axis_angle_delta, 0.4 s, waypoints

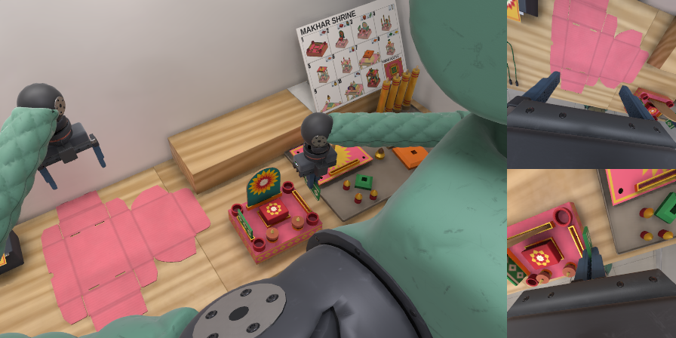R 569 -247 129, 0 0 -100, -20 -98 0, 4. L 809 302 318, 0 0 -100, 0 -100 0, 110. Base. Camera 7 294 1043, 57 -35 -74, -56 -83 -4

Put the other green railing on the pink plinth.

right position: 0.4 3.4 -1.4; rotation: -0.03 0.02 1.00 5.2; gripper: 0.0
left position: 0.0 0.1 0.0
base: 0.0 0.0 0.0
